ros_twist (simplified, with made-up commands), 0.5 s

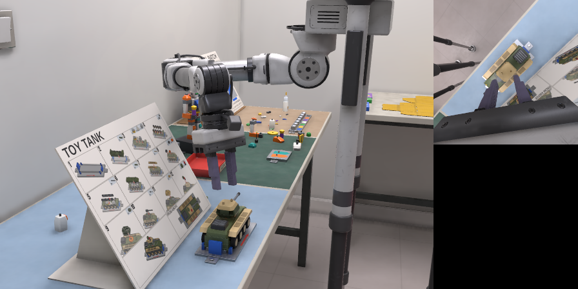R 343 396 131, -17 10 -98, 52 85 0, 34. Base. Camera 5 1373 520, 33 -90 -28, -94 -34 1

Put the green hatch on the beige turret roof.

twist: {linear: {x: 0.095, y: -0.142, z: -0.008}, angular: {x: 0.09, y: -0.25, z: 1.27}}
gripper: {position: 0.034}
cmd_vel: {linear: {x: 0.000, y: 0.000}, angular: {z: 0.000}}
